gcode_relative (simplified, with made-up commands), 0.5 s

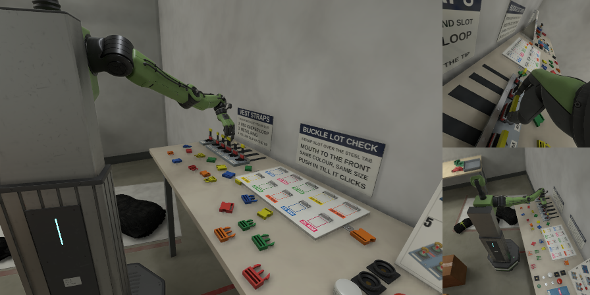R 378 -644 100, 2 -5 -100, -97 -24 -1, 24, tips 14 19 124, 15 72 125, 7 45 62, -10 43 56. Base. Camera -765 -327 439, 92 -22 -32, -23 -97 1

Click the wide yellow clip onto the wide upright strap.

G91 G1 X0.8 Y0.4 Z6.3 A0.0 B0.0 C0.0 S31.8
M100 (thumb) -2.1 -23.1 3.1
M100 (index) -2.8 22.1 3.3
